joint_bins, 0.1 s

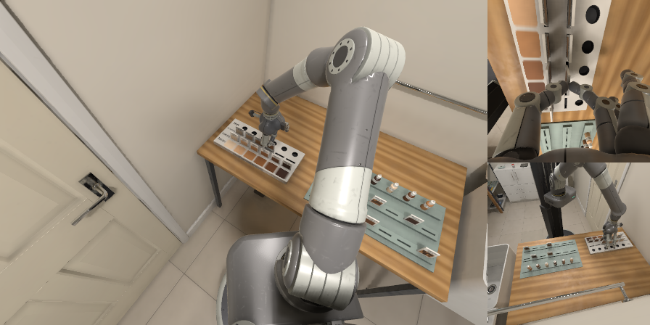R joints 22 48 29 100 -57 48 60, 634 -29 104, 5 -11 -99, 77 -63 11, 0, tips 0 -13 175, 30 101 174, 0 10 178, -30 94 176. Torso joints 797. Base. Camera 10 151 893, 55 -5 -84, -9 -100 0

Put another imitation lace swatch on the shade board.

127 129 128 126 128 129 127 0 128 128 128 128 128 128 128 128 128 128 128 128 128 128 128 128
